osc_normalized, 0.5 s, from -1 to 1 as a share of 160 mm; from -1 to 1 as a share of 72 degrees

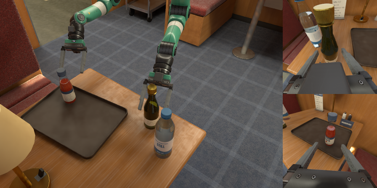R 394 -66 100, 71 49 -51, 57 -82 0, 80. L 349 333 78, 79 30 -53, 36 -93 0, 80. Base. Camera 817 662 704, -56 -46 -69, -62 78 -1

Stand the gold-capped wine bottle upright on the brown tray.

[-0.100, -0.069, 0.084, 0.000, 0.000, 0.000, -1.00, 0.073, 0.026, -0.037, 0.000, 0.000, 0.000, -1.00, 0.000, 0.000, 0.000]
